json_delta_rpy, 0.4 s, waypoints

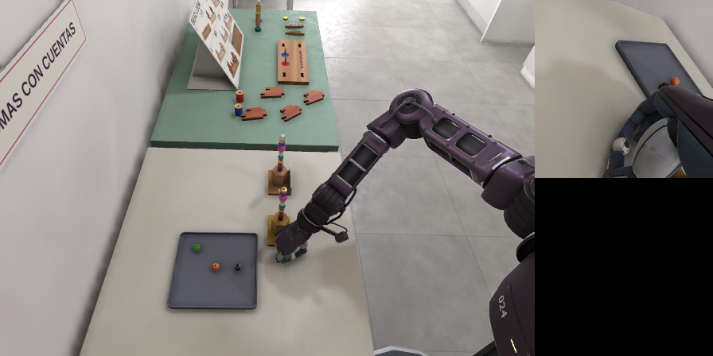R 473 -209 0, -3 -2 -100, 82 57 -3, 9, tips 14 20 91, 15 47 92, 5 37 62, -8 34 55, -17 33 50. Base. Camera 481 272 832, 8 -66 -74, -99 -15 3

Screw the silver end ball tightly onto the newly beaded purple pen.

{"arm": {"position": {"x": -0.8, "y": 0.8, "z": 10.2}, "rotation": {"roll": 0.1, "pitch": 0.0, "yaw": 0.8}, "grip": 0.00, "thumb": {"thumb_x": 0.0, "thumb_y": 5.7, "thumb_z": -1.9}, "index": {"index_x": 0.7, "index_y": -3.7, "index_z": -2.6}, "middle": {"middle_x": 0.0, "middle_y": 0.0, "middle_z": -2.5}, "ring": {"ring_x": 0.0, "ring_y": 0.0, "ring_z": -2.0}, "little": {"little_x": 0.0, "little_y": 0.0, "little_z": -2.0}}}
